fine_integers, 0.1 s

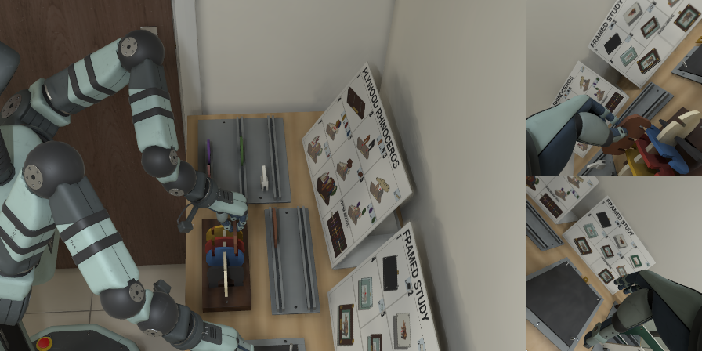R 454 -309 258, 0 0 -100, 100 0 0, 81, tips 13 -10 103, 18 89 104, 3 90 105, -11 90 102. L 494 33 180, 6 4 -100, -100 -3 -6, 0, tips 13 -32 105, 14 -46 106, 6 -37 57, -8 -35 51. Base. Camera 473 -968 1522, 5 65 -76, 100 -7 1
45446,-30876,25785,-22200,-22202,10,8060,1252,-1034,10330,1776,8897,10428,330,8961,10529,-1055,8988,10218,49421,3285,18020,-22061,21309,-257,0,1288,-3175,10458,1364,-4619,10584,551,-3686,5703,-822,-3473,5084,0,0,0

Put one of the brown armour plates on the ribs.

45451,-30870,25778,-22206,-22207,5,8060,1251,-1032,10330,1776,8896,10428,329,8961,10529,-1056,8987,10219,49463,3335,16287,-22060,21302,-258,0,1409,-3795,10264,1454,-4052,10382,547,-3687,5736,-821,-3424,5154,-10,0,0
